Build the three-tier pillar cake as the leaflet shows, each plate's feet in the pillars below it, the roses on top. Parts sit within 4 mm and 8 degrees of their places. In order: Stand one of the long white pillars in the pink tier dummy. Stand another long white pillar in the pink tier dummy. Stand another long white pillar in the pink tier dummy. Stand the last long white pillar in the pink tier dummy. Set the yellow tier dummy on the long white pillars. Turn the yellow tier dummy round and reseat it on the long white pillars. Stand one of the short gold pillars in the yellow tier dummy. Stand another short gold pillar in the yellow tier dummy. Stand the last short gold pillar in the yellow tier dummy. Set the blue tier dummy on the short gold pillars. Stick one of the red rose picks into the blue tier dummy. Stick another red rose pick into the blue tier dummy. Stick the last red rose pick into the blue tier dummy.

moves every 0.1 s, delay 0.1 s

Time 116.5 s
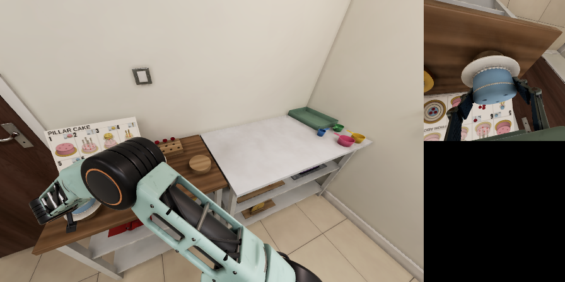C538 R357645330450572548431501427093e466547287

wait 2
R500492500
R500481500
R502466501
R503455502500499500500e519481506
R506449503500498500500e523479508
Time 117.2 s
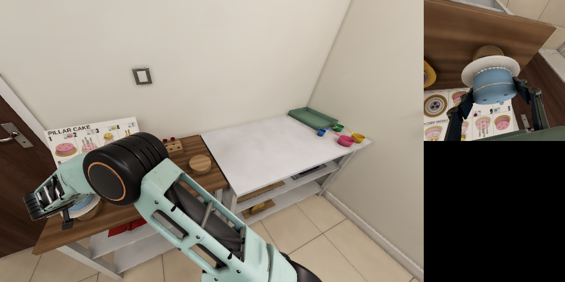C538 R358637330450572548431500427093e469543287

R510448506500498500500
R515449509500496500500
R521451512500494500500
R527457516500493500500
R532461518500492500500
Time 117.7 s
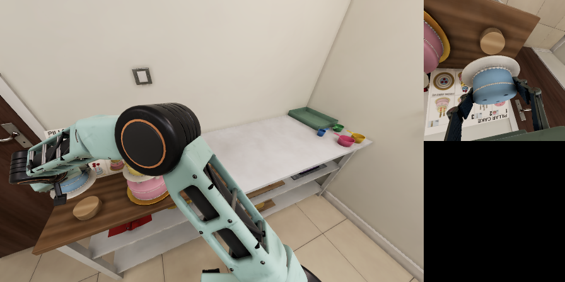C538 R364610334447572544436501423093e484531291

R536466521500491500500
R538471523500490500500
R541474525500489500500
R542477525499488500500e549497522
R543481525499488499500e549504525
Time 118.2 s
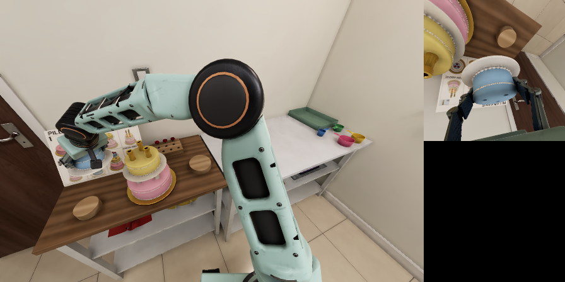C538 R384592346439572535451501413093e509521297

R545485527500488499500e549508526
R545488527500488500500e549513526
R544492526499489501500e545518526
R539496523499490500500e539519523
R531499519500492500500e529518518
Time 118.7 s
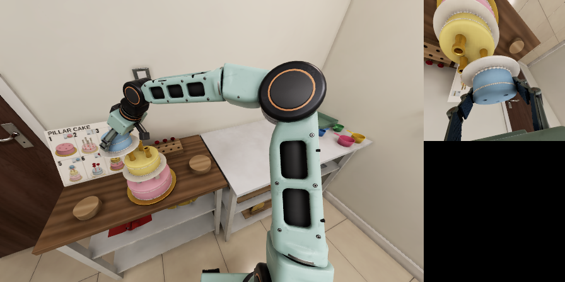C538 R408584359434572520472501404093e535526310

R520503512500495500500
R511505507500497500500
R505504503
hold
hold
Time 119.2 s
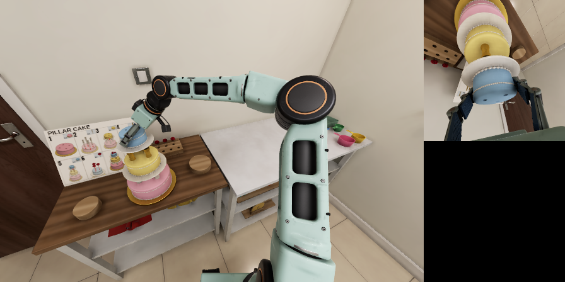C538 R418584366432572514481501402093e545532316

hold
R499504500
R500509500
R500512500
R501511500
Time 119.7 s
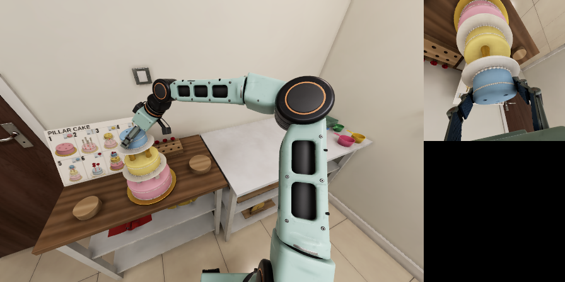C538 R418587365432572514481501402093e545532316

R500509500
R500507500
R500504500
hold
hold
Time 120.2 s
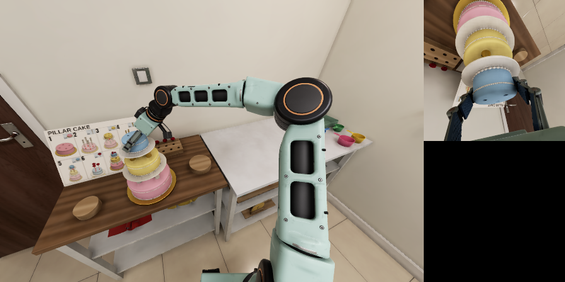C538 R418591366432572514481501402093e545533317

hold
hold
R500500500500500500521
hold
hold
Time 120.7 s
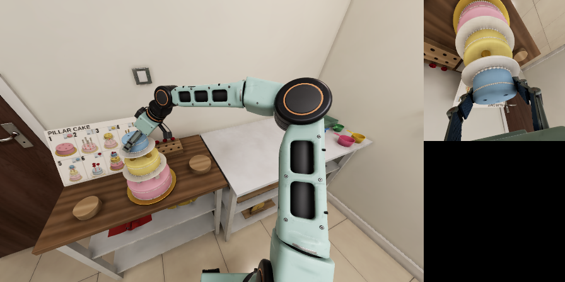C538 R418591366432572514481501402095e545533317

hold
hold
hold
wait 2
R505494499
R513486498
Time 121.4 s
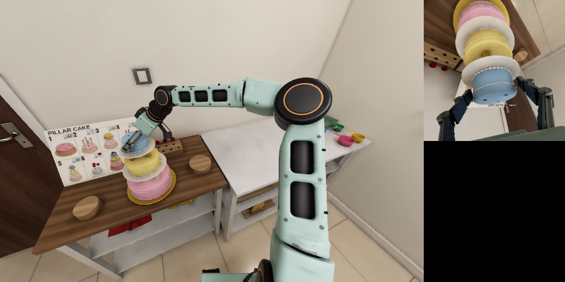C538 R418591365432572514481501402114e545533317

R523477496
R531471497500501500500
R538474506500504501500
R540484518501508501500
R535501532501511501500
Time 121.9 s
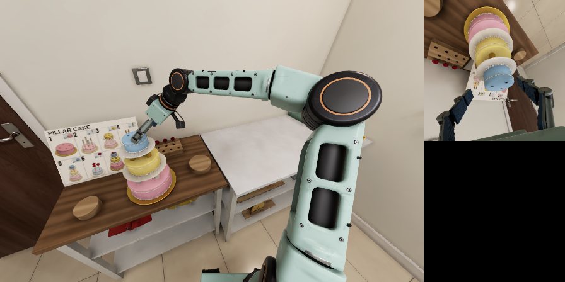C538 R434579367432571518476502403114e555528310

R527515540501513502500e510502499
R520526544501514502500e503504505
R515530544502514502500e495503506
R510531543502514502500e487501506
R508533543502515502460
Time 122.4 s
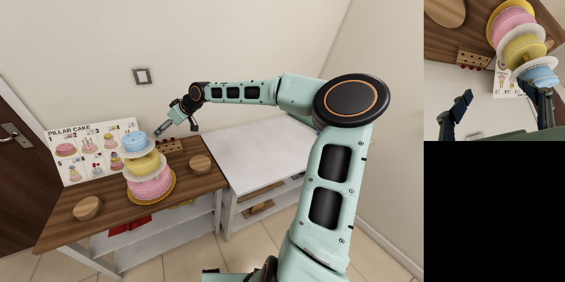C538 R446590389436568536453502412114e559529309

R505535542502516503460
R501536541503516503460
R497536539503517502460
R493535536503517502460
R490533532503516502467
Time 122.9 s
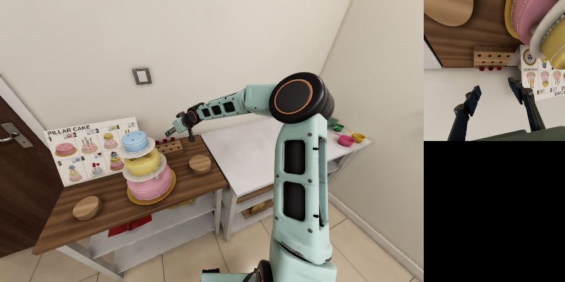C538 R447610412446564555429502429068e543529314

R488529528502514502500
R487527526502514502500
R484531530502514502500
R480532533503513501500
R480534536503511501500
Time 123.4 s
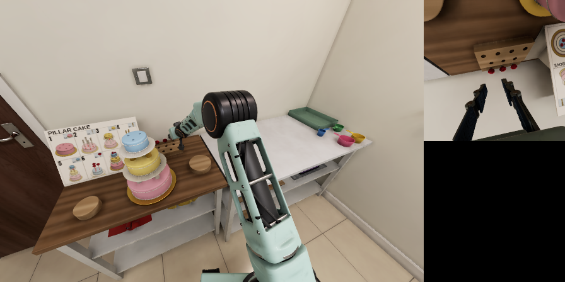C538 R440627428460560569414500450042e508535316

R480531534502508501500
R485527530501505501500
R487520524501503500500
R491514517
R494508510
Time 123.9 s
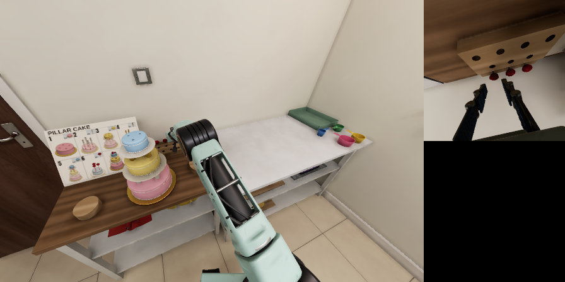C538 R432642444467559574409500459042e490558323

hold
R499500501
hold
hold
R497504505
R494508511
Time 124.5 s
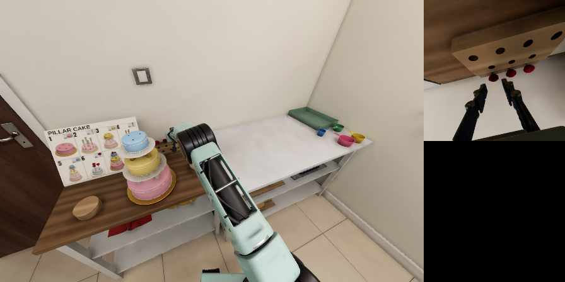C538 R431643446467558574409500460042e489562325

R493512516501500500500
R493512516
R495509512
R498505507
hold
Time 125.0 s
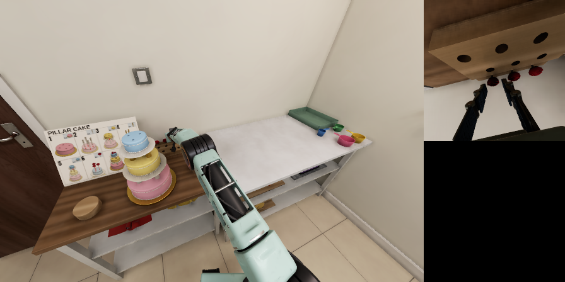C538 R427649453467558575408500460042e490575330

hold
R500500500500500501486
R499500500
hold
hold
